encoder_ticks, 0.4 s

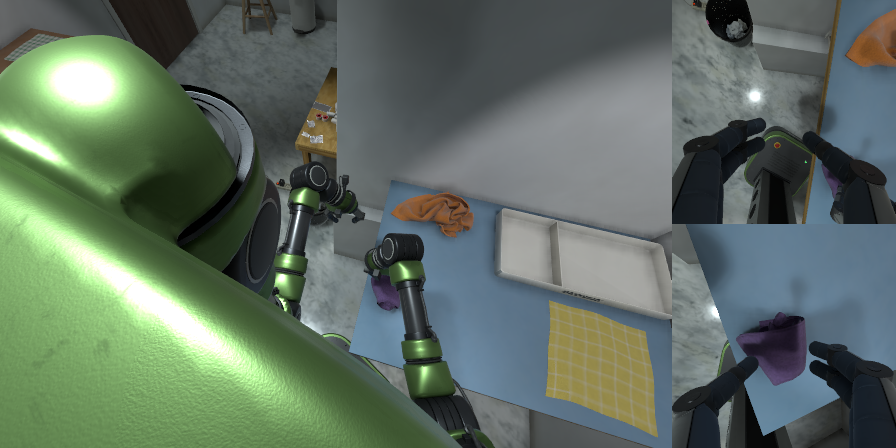R joints -49 10 85 19 -85 116, 379 118 93, 14 -29 -95, 36 -88 32, 55, tips 0 -37 145, 12 35 147, -12 35 147. L joints 33 -10 113 46 -96 91, 419 335 152, 17 0 -98, 48 -87 8, 40, tips 0 29 146, 12 -28 146, -12 -28 146. Torso joints 735. Base. Head 44 62. Camera 79 47 942, 34 33 -88, 70 -72 0
1486,2166,3011,2260,1086,3372,55,0,-37,145,12,35,147,-12,35,147,2429,1940,3338,2568,952,3081,40,0,29,146,12,-28,146,-12,-28,146,735,0,0,2048,2549,2750

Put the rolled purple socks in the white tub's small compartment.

1579,2123,3081,2396,1078,3303,67,0,-43,145,12,42,147,-12,42,147,2429,1940,3338,2568,952,3081,39,0,29,146,12,-27,147,-12,-27,147,735,0,0,2048,2549,2750
